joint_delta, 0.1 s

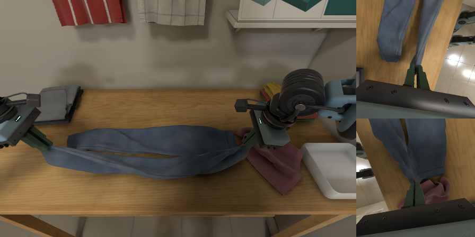R joints 121 52 -98 115 -93 72 -26, 488 -205 124, 15 16 -98, 99 -3 15, 2. L joints 105 72 -78 104 98 -84 -57, 474 374 133, 2 -23 -97, -100 -3 -2, 7. Torso joints 412. Base. Head 0 45. Camera 192 0 521, 71 0 -71, 0 -100 0

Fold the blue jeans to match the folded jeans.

R507479492452533497464499 L505481503465508487485501 T501 B500500500
